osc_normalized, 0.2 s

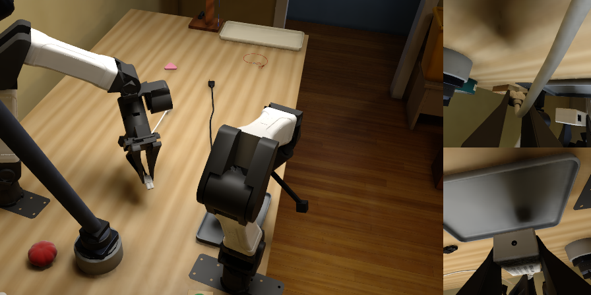R 207 -254 79, -8 54 -84, -99 -11 3, 45. L 192 -17 77, -54 -54 -65, 72 -70 -2, 19. Camera -470 -425 833, 72 24 -65, 36 -93 5

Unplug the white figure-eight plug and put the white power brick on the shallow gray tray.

[0.090, -0.049, -0.112, 0.008, -0.061, -0.109, 0.08, -0.090, -0.165, -0.129, 0.020, -0.060, -0.207, 0.76]
